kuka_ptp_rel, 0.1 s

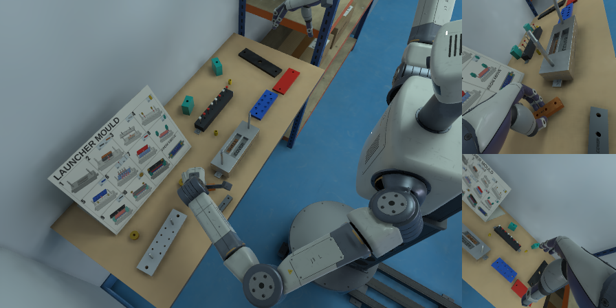R joints -5 127 31 119 107 -63 48, 461 -275 394, 0 0 -100, 100 0 0, 96, tips 15 -12 123, 21 106 124, 4 106 125, -13 107 122, -28 104 102. L joints 58 45 -67 83 87 -54 -33, 603 192 19, 0 1 -100, -49 87 0, 17, tips 16 -32 124, 24 -63 125, 6 -63 125, -10 -40 62, -21 -39 56. Torso joints 667. Base. Camera 324 591 1045, 19 -48 -86, -93 -37 0

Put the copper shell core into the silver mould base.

L: GRIP(2.1)
L: SET_ring({ring_x 0.1, ring_y -0.1, ring_z -1.9})
L: SET_little({little_x -0.5, little_y 0.0, little_z -1.5})
